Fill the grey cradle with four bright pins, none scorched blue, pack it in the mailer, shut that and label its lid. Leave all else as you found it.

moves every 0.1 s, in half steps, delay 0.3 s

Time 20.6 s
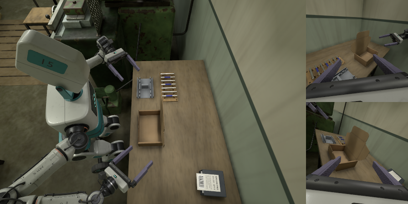C560 R484704292564527572577473442128e369663241 L465687406565537434436481426128e398724485

hold
R500496500 L500496500
R500486500e500486500 L500486500e500486500
R500472500e500472500 L500474500e499472499
R500462500e500460500 L500460500e500462500
R500452500e499456501 L500452500e504452501
R500448500e497454503 L500450500e507450501
R500454500e499458501 L500454500e503456500
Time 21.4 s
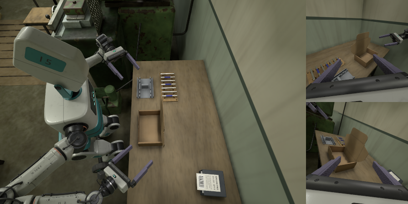C560 R484699292564527572577473442128e369660242 L465682406565537434436481426128e398721485

R500460500e500460500 L500458500e500460500
R500462500e500460500 L500460500e497460500
R500462500e500460500 L500462500e497460500
R500460500e500460500 L500462500e499462499
R500458500e500460500 L500460500e500460500
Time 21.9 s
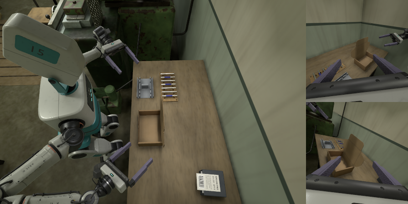C560 R484686292564527572577473442128e369648242 L465669406565537434436481426128e399709486

R500458500e500460500 L500458500e500460500
R500460500e500460500 L500458500e500460500
R500462500e500460500 L500460500e499460499
R500466500e501462499 L500466500e496464499
R500474500e501468496 L500476500e490474499
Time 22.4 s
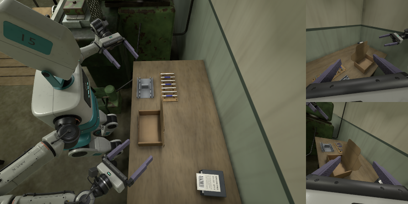C560 R484675292564527572577473442128e369637242 L465658406565537434436481426128e399697486

R500488500e503482497 L500488500
hold
hold
hold
hold
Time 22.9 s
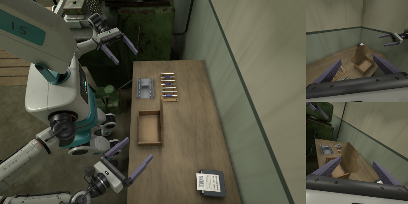C560 R484669292564527572577473442128e369628241 L465652406565537434436481426128e397689485

hold
B500500506
B501500520
B502500536
R501500504 L500500503 B503500549
B504500559
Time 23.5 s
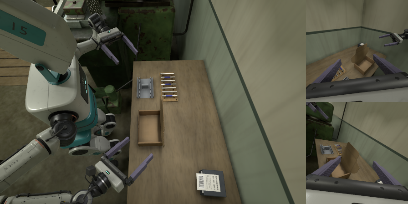C560 R485669293563527573577473443128e370628241 L464652407566537435437481425128e397690485

L499500501 B504500567
B504500570
B504501568
B504501562
B503500552
